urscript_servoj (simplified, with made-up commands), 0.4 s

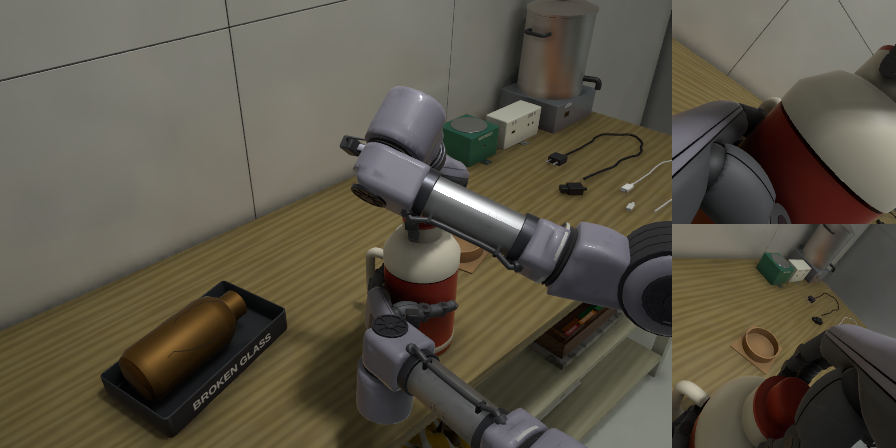R joints 63 -20 43 -48 -107 85, 669 -171 1013, 1 1 -100, 16 -99 -1, 51, tips 14 14 124, 23 80 125, 5 80 125, -12 42 56, -28 39 51. L joints 45 -19 39 70 -45 -4, 665 -168 885, -12 -98 -17, -99 12 0, 96, tips 16 11 123, 27 -111 120, 5 -110 124, -17 -111 120, -40 -103 102. Torso joints 404. Base. Camera 297 439 1484, 55 -62 -56, -76 -64 -4
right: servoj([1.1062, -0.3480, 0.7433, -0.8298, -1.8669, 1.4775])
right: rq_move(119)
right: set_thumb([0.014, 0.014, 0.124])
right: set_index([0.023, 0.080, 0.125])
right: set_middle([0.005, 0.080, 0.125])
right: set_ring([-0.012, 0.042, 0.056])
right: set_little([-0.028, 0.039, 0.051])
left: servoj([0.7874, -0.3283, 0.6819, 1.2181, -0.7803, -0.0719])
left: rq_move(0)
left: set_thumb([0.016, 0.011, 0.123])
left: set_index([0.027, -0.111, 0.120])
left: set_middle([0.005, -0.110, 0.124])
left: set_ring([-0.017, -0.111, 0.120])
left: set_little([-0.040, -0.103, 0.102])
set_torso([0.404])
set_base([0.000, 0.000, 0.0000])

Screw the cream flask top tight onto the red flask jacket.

right: servoj([1.2701, -0.3309, 0.4210, -0.7303, -1.9231, 1.8250])
right: rq_move(158)
right: set_thumb([0.021, 0.060, 0.108])
right: set_index([0.022, 0.055, 0.120])
right: set_middle([0.005, 0.056, 0.117])
right: set_little([-0.027, 0.039, 0.051])
left: servoj([0.7875, -0.3285, 0.6821, 1.2171, -0.7795, -0.0694])
left: rq_move(11)
left: set_thumb([0.013, -0.022, 0.124])
left: set_index([0.031, -0.090, 0.125])
left: set_middle([0.006, -0.089, 0.126])
left: set_ring([-0.018, -0.099, 0.123])
left: set_little([-0.045, -0.098, 0.104])
